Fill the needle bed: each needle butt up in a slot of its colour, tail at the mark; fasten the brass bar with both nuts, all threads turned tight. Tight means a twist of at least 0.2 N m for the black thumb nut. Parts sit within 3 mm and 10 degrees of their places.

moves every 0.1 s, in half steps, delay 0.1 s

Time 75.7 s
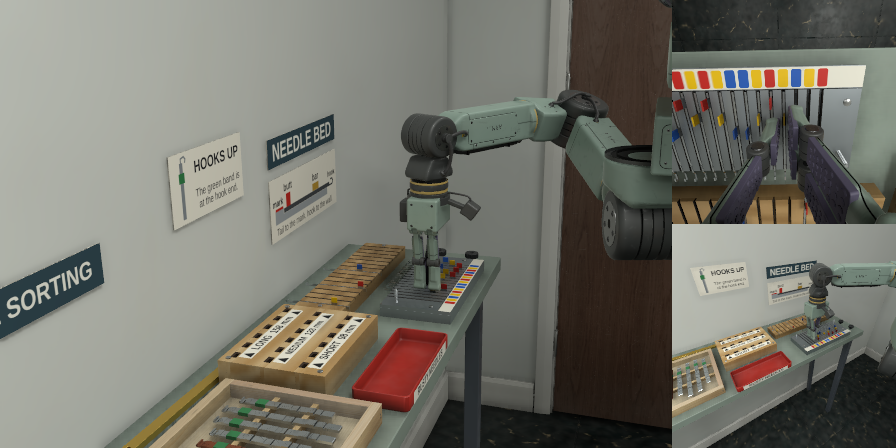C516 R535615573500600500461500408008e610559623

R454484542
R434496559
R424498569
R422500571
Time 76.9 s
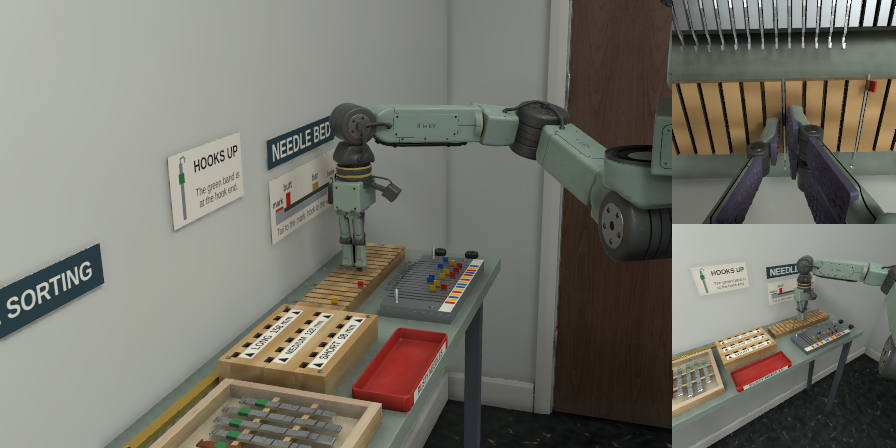C516 R505617600500600500461500408008e592565622

hold
R500500500
hold
R500500500500500500492
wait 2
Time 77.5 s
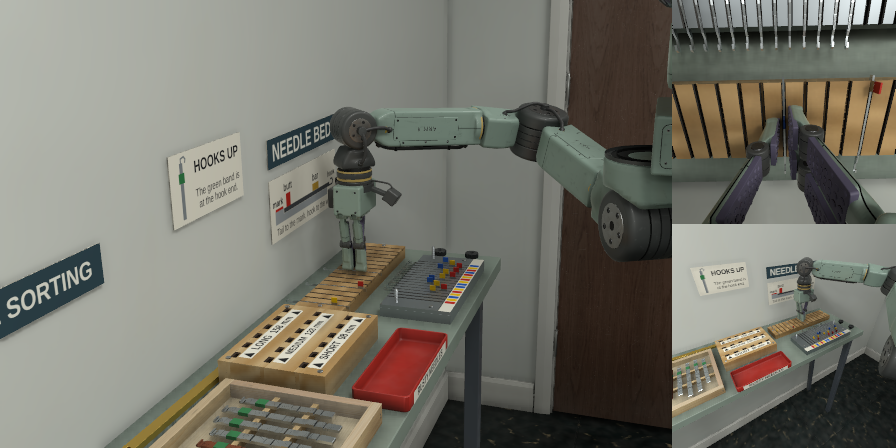C516 R505618600500600500461500408006e592565623

hold
hold
hold
R500498500
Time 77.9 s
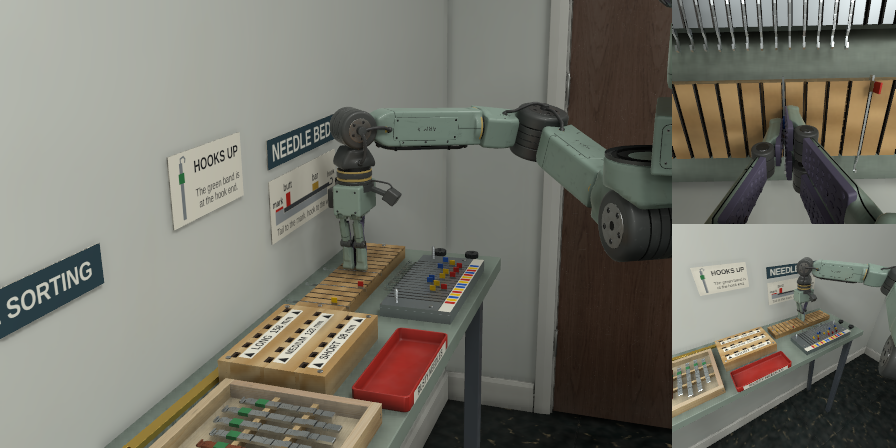C516 R505618600500600500461500408001e592565623

R501480499
R507464493e506474494
R523468475
R541482454
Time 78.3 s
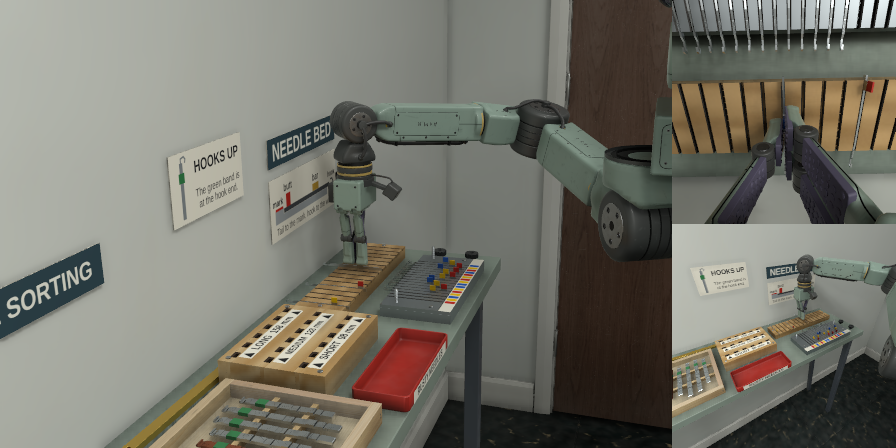C516 R506613599500600500461500408001e594561622

R559494434
R567498423
R574500416
R570500420
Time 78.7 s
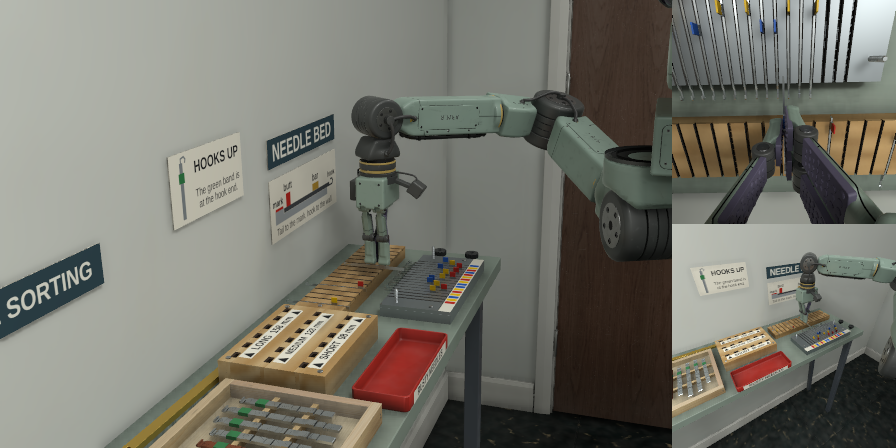C516 R518612585499600500461500408001e601559623

R561506431
R546512447
R526518469
R510520487
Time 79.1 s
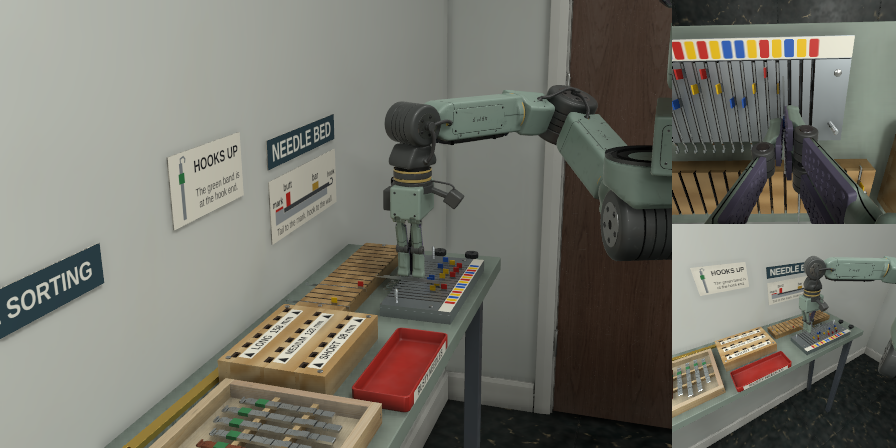C516 R529613573499600500461500408001e605558623

R503514497
hold
R500500500
hold
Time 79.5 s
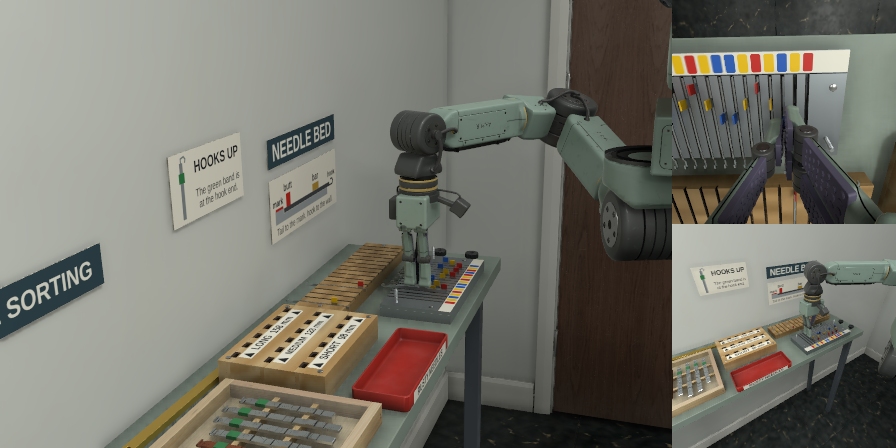C516 R531616571500600500461500408001e605559623

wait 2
R499506501
R499512501
R500514500
R500512500
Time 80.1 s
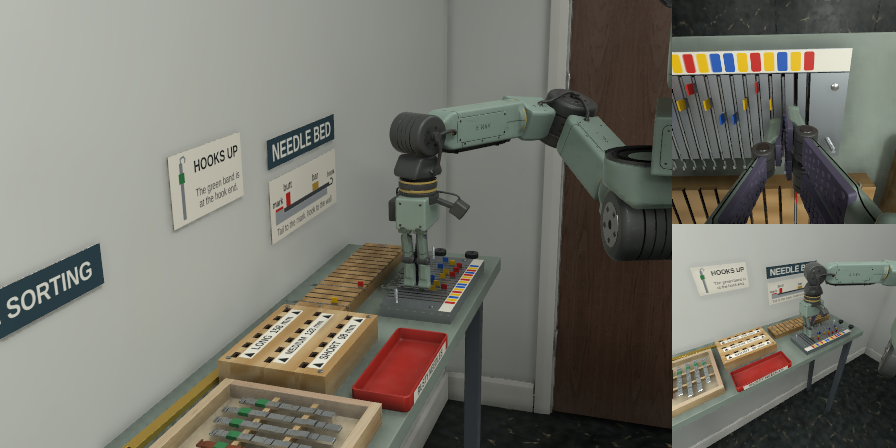C516 R531617571500600500461500408001e605560623

R500508500
R500504500
hold
hold
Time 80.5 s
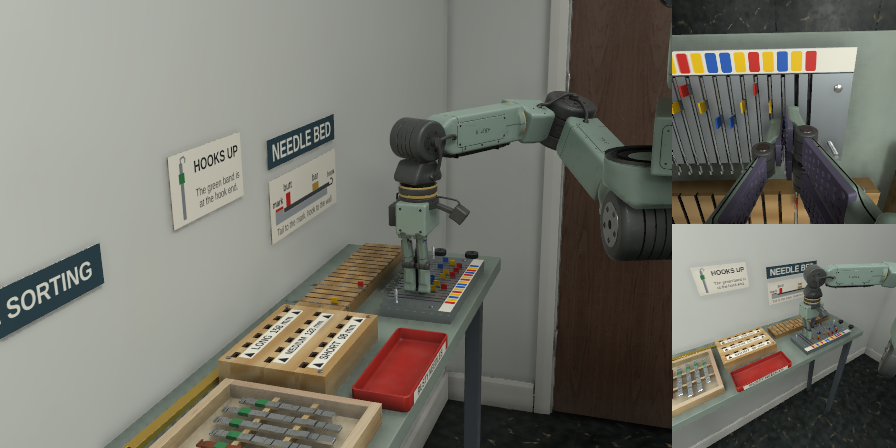C516 R531619571500600500461500408001e604561623

R500500500500500500510
R500500500500500500503
R500488500
R500464500
R486456494
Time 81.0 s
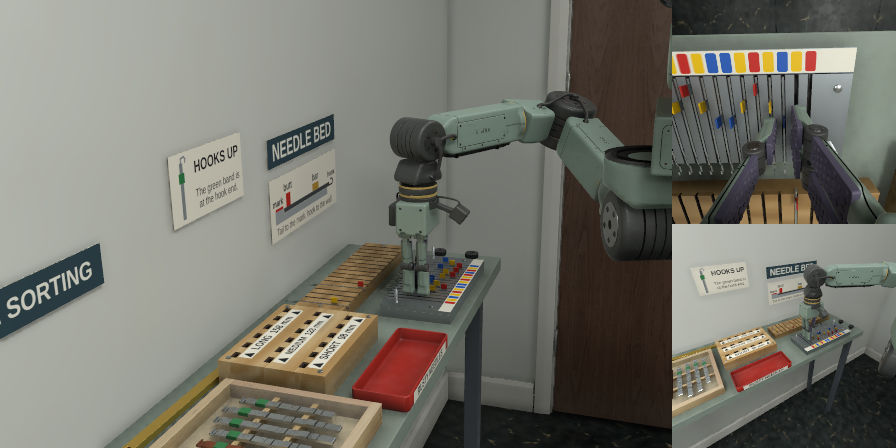C516 R531617571500600500461500408016e605559623

R462466487500498500500
R435484477
R413494468500496500500e407482474
R400500461
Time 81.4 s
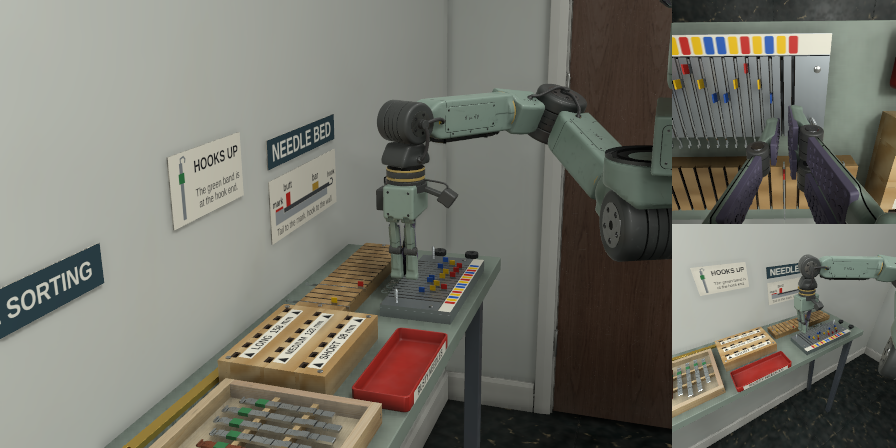C516 R521611568500600499462500407008e592556620

R393500459501496501500
R407502465
R425502472
R452510483500498503500
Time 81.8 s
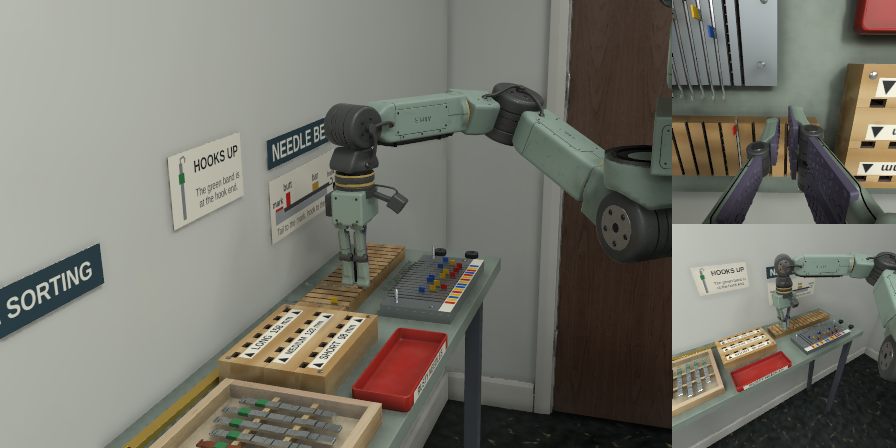C516 R501611560501600500464500407008e572555612

R479524493
R494534500
R499532501
R500520500
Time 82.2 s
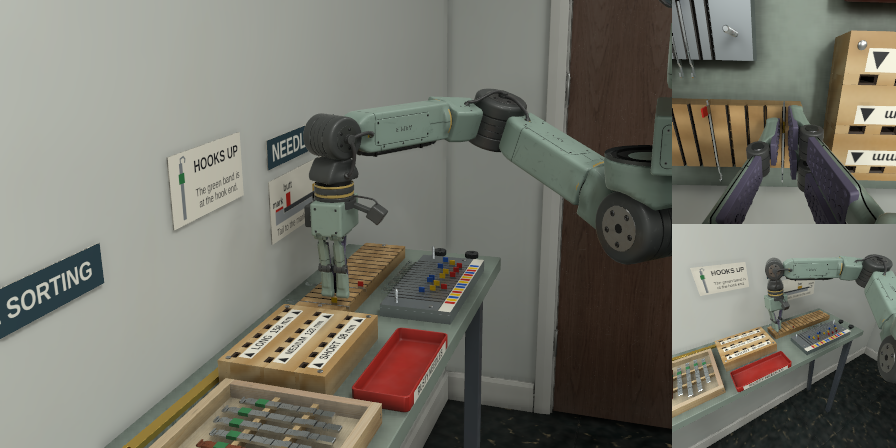C516 R496616559500600500465500406008e569558612

R501508499500500500500
R501502501
hold
hold
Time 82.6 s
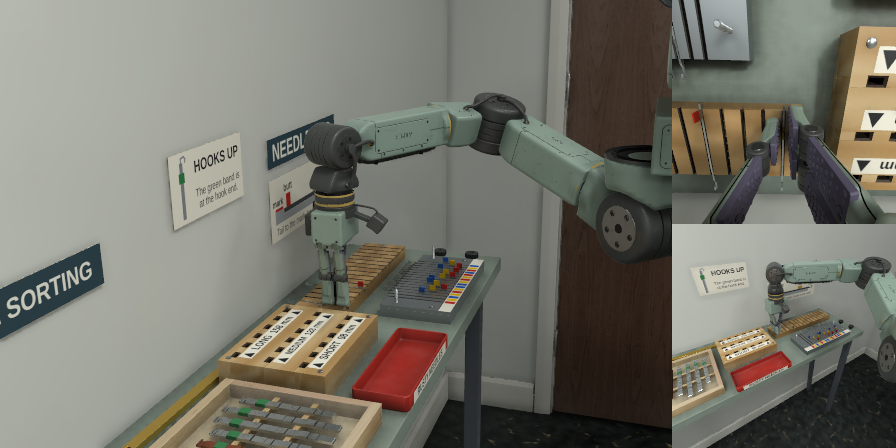C516 R496618558500600500465500406008e569559612

hold
R500500500500500500492
hold
hold
hold
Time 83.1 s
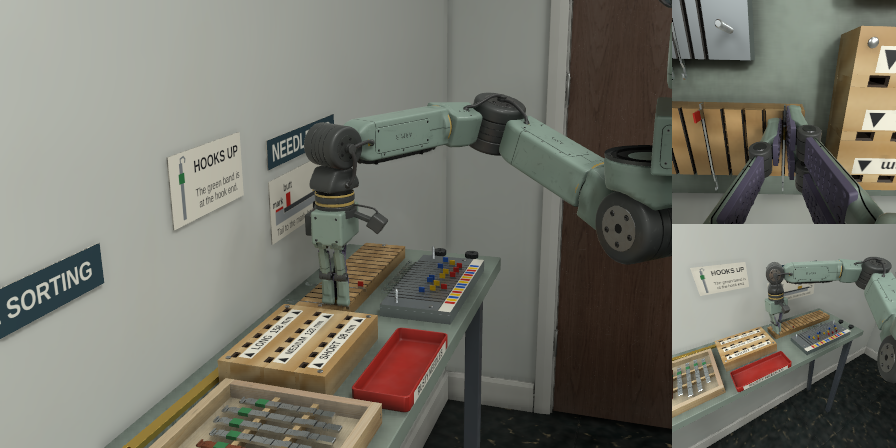C516 R496618559500600500465500406002e569559612

hold
hold
R500496500
R500478500
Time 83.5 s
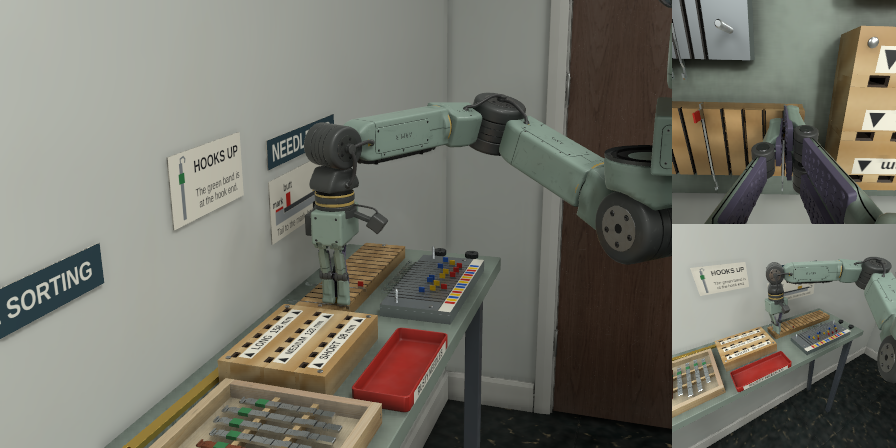C516 R496618559500600500465500406001e569559612

R503460500
R520460503
R544472508
R572486513
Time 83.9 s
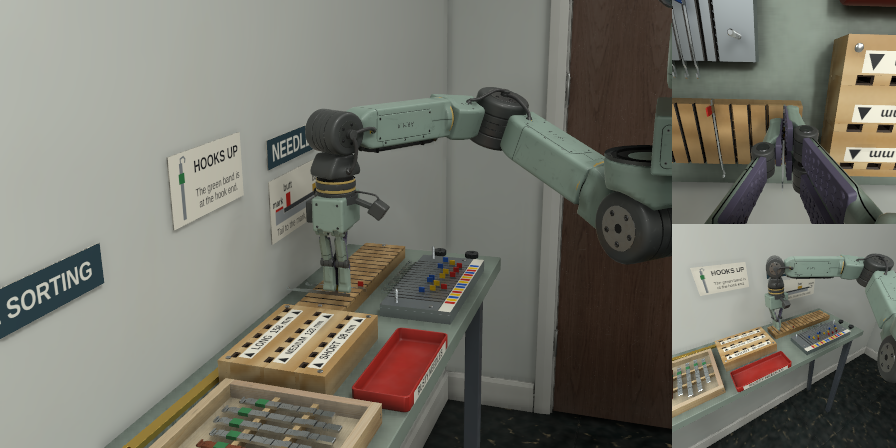C516 R499611559500600500465500406001e574555613

R592496516
R600500519
R602500518
R599500518e592500522
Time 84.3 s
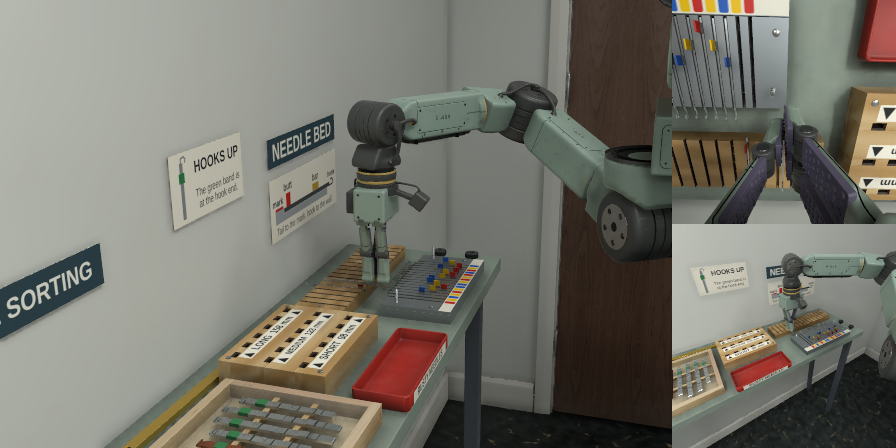C516 R518610562499600500465500406001e591555619

R595504516
R568514512
R541524507
R517528503
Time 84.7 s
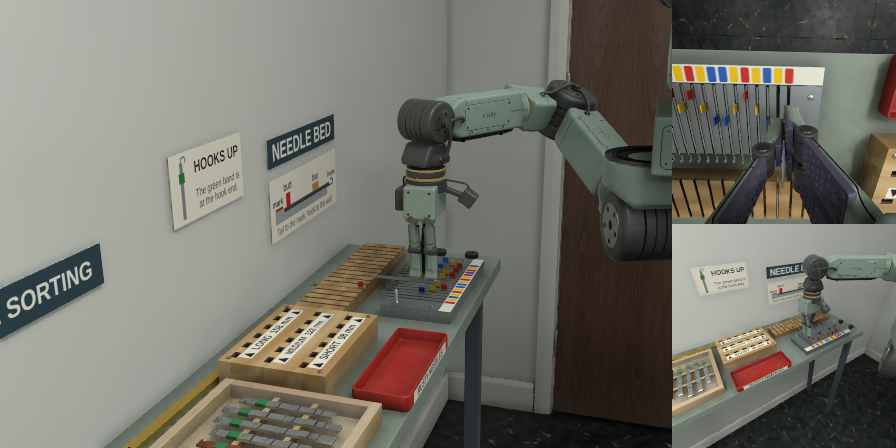C516 R534611565499600500465500406001e604556622

R506524500
R500512500
hold
hold
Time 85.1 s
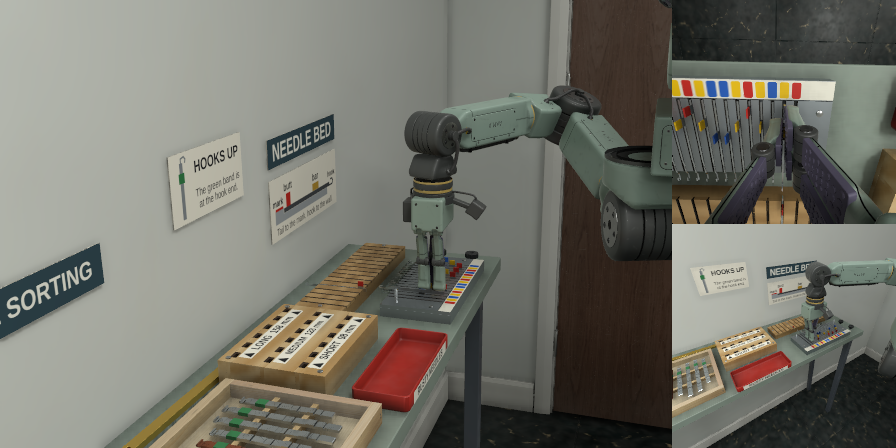C516 R536615566500600500465500406001e606558623

R500506500
R500514500
R500516500
R500514500
